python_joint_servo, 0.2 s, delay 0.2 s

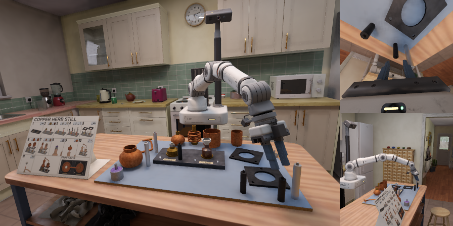R joints -23 68 41 10 48 -23, 818 354 129, 31 27 -91, -65 76 0, 36. Torso joints 583. Base. Camera 1360 196 402, -93 -30 -20, -29 95 -7
arm.servo_j([-0.403, 1.187, 0.716, 0.169, 0.837, -0.393])
arm.gripper.move(0.036)
torso.move(0.583)
base.move(0.000, 0.000, 0.000)

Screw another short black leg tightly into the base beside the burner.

arm.servo_j([-0.402, 1.205, 0.716, 0.183, 0.812, -0.413])
